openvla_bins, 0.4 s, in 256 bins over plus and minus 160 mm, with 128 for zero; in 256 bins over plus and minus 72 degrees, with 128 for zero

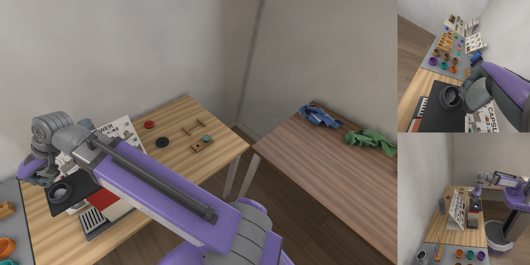R -455 156 578, -1 67 74, -95 22 -21, 0, tips 23 46 81, 17 51 120, 6 37 88, -9 32 80, -20 32 72. Base. Camera 894, 0 -66 -75

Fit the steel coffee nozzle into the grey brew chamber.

131 128 128 122 122 134 0 127 127 128 128 128 127 128 128 128 128 128 128 128 128 128 128 128 128
